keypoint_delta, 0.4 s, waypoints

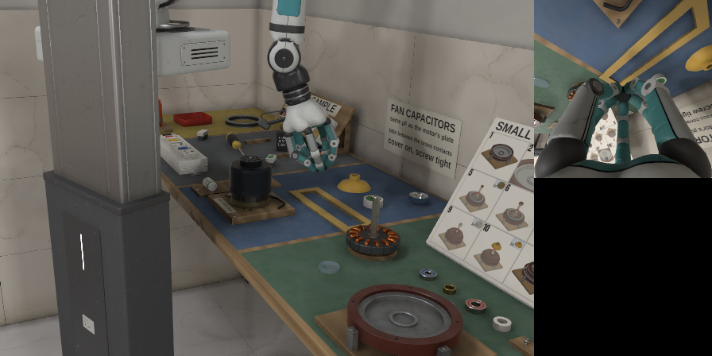R 127 406 1303, 34 94 -1, 90 -33 29, 19, tips 0 -16 146, 16 -6 146, 10 14 146, -10 15 147, -16 -5 147. Base. Camera 544, 1 32 95, 100 -2 0

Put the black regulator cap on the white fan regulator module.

R483505624531490539493496546t500509495i488505493m493490494r508489493l513504493 B500500500
